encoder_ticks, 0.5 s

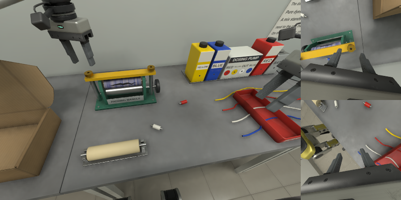R joints 49 98 -36 117 -57 94 145, 295 -351 174, -5 38 -93, 86 -45 -24, 56. L joints 104 28 -88 72 99 -102 -159, 527 164 205, 0 0 -100, 39 92 0, 56. Torso joints 328. Base. Head -8 46. Camera 119 -11 402, 69 -10 -72, -14 -99 0
2608,3165,1642,3379,1398,3116,3697,56,3233,2372,1048,2862,3178,885,240,56,328,0,0,2048,1958,2571

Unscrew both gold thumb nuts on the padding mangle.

2865,2891,1429,3330,1329,3177,3694,56,3235,2372,1046,2862,3180,885,240,56,328,0,0,2048,1958,2571
